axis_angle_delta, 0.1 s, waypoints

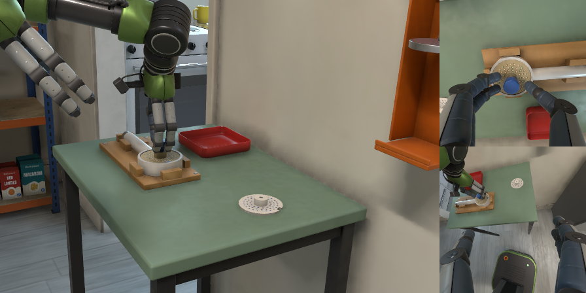R 404 -55 1105, 57 29 -77, 31 -94 -13, 126, tips 0 -75 146, 12 74 147, -12 74 147. L 570 218 922, 0 0 -100, -11 99 0, 39, tips 0 28 145, 12 -27 147, -12 -27 147. Base. Camera 440 -747 1256, 24 91 -33, 97 -24 3

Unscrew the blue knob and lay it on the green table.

right position: 0.0 0.0 0.0; rotation: -0.78 -0.62 0.00 0.4
left position: 0.2 0.0 -0.1; rotation: 0.20 -0.51 0.84 0.6; gripper: 0.5; thumb: 0.0 -1.4 -0.1; index: 0.0 1.4 -0.1; middle: 0.0 1.4 -0.1
base: 0.0 0.0 0.0
